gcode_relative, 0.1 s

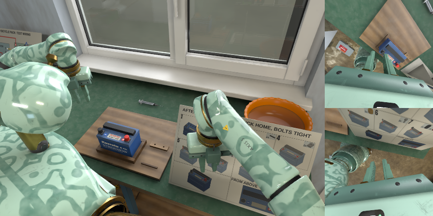R 401 -262 228, 0 -1 -100, 63 -77 1, 21. L 385 253 262, 2 0 -100, 70 -72 1, 24. Base. Camera 56 -415 772, 57 49 -66, 60 -80 -8

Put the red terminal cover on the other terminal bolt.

T2 G91 G1 X-0.1 Y4.4 Z1.2 A-0.3 B0.2 C0.0 S24.4
